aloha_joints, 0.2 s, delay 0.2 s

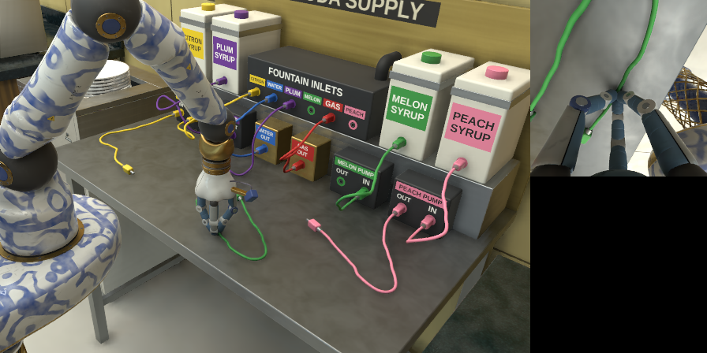R joints 67 31 45 127 -37 38 -156, 368 -168 17, -3 1 -100, -95 32 3, 0, tips 0 -11 147, 3 2 148, -7 2 147. Torso joints 475. Base. Camera -230 -817 648, 66 57 -49, 67 -74 4
[1.171, 0.535, 0.791, 2.218, -0.644, 0.666, -2.728, 0.00, 0.000, -0.011, 0.147, 0.003, 0.002, 0.148, -0.007, 0.002, 0.147, 0.475, 0.000, 0.000, 0.000]

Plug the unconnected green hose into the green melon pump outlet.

[1.170, 0.536, 0.791, 2.218, -0.645, 0.665, -2.728, 0.06, 0.000, -0.017, 0.145, 0.008, 0.005, 0.148, -0.009, 0.005, 0.147, 0.475, 0.000, 0.000, 0.000]
